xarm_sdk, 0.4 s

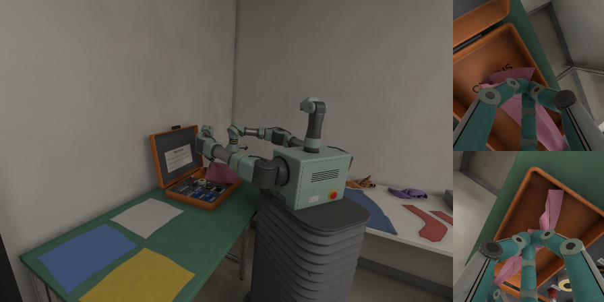R 601 96 144, 15 -3 -99, -64 76 -12, 0, tips 0 -5 148, 9 6 147, -6 3 148. L 717 197 144, 31 -26 -91, 59 -70 40, 0, tips 0 4 148, 8 -3 148, -7 -4 149. Base. Camera -601 677 622, 87 -39 -28, -40 -92 4
right.set_servo_cartesian([601.1, 95.6, 144.0, -172.8, 5.4, -139.1])
right.set_gripper_position(0)
right.move_thumb(0.0, -5.2, 147.9)
right.move_index(8.9, 6.3, 147.2)
right.move_middle(-6.0, 3.5, 147.8)
left.set_servo_cartesian([717.1, 196.8, 144.1, 156.5, -3.7, 42.0])
left.set_gripper_position(0)
left.move_thumb(0.0, 3.7, 147.5)
left.move_index(8.2, -2.9, 147.9)
left.move_middle(-7.1, -4.0, 148.6)
base.move(0.0, 0.0, 0.0)

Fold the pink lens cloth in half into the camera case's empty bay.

right.set_servo_cartesian([602.1, 94.6, 176.4, -176.1, 7.1, -139.4])
right.set_gripper_position(17)
right.move_thumb(0.0, 8.9, 140.2)
right.move_index(-7.2, -3.8, 137.5)
right.move_middle(9.9, -5.5, 136.9)
left.set_servo_cartesian([719.2, 195.4, 175.8, 157.7, -5.1, 42.3])
left.set_gripper_position(39)
left.move_thumb(0.0, -9.5, 140.2)
left.move_index(-9.6, 5.2, 137.1)
left.move_middle(11.5, 6.7, 137.0)
